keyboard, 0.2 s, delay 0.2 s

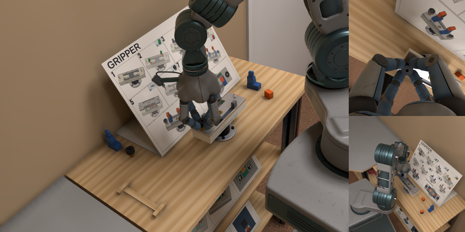R -14 617 709, 0 100 0, 79 0 62, 18, tips 0 -18 157, 19 0 157, 0 19 158, -18 0 157. Base. Camera 722, -9 64 77, 99 14 0

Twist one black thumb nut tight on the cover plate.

> z10 thumb 0 -4 0 index 4 0 0 middle 0 3 0 ring -3 0 0
